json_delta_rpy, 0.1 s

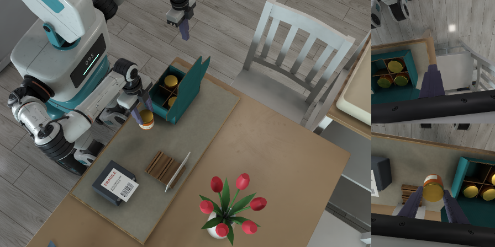R 395 -54 178, 21 -2 -98, 10 99 0, 53. L 369 324 187, 17 -2 -98, 10 99 0, 0. Base. Camera 767 -545 1428, -16 38 -91, 89 45 3

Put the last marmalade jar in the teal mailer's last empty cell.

{"right": {"grip": 0.33}}
